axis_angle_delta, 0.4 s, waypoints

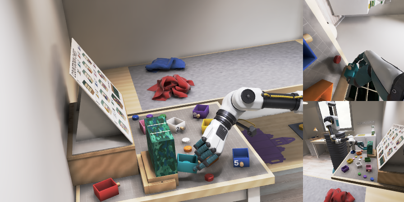R 580 -262 61, 75 -14 -65, 19 98 0, 28, tips 15 17 124, 16 75 125, 6 45 63, -10 43 56, -22 42 51. Base. Camera 808 858 772, -9 -91 -40, -98 15 -11

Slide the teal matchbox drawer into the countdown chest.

position: 0.4 0.1 -0.2; rotation: 0.00 0.77 0.64 0.7; gripper: 1.3; thumb: 0.1 1.8 -0.3; index: 0.2 -1.7 -0.3; middle: 0.0 0.0 0.0; ring: 0.0 0.0 0.0; little: 0.1 -0.1 0.0
base: 0.0 0.0 0.0
